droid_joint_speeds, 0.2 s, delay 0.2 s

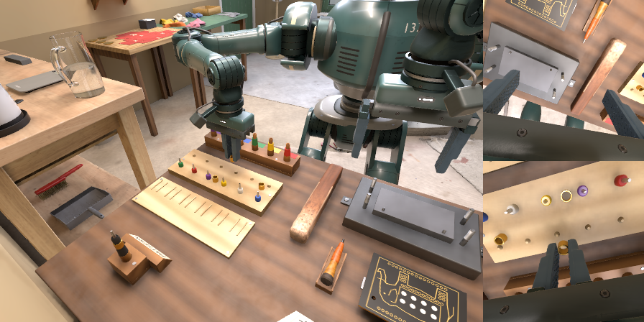R joints 86 68 -85 118 -91 92 63, 394 -291 65, 1 0 -100, -22 -98 0, 14. L joints 107 18 -88 82 -75 99 -114, 479 42 200, 0 0 -100, 0 -100 0, 110. Torso joints 302. Base. Camera 870 -54 455, -72 -32 -61, -37 93 -5

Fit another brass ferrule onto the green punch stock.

[0.28, 0.16, 0.14, 0.59, 0.40, 0.18, 0.47, 1.00, 0.00, 0.00, 0.00, 0.00, 0.00, 0.00, 0.00, 0.00, 0.000, 0.000, 0.000, 0.00]
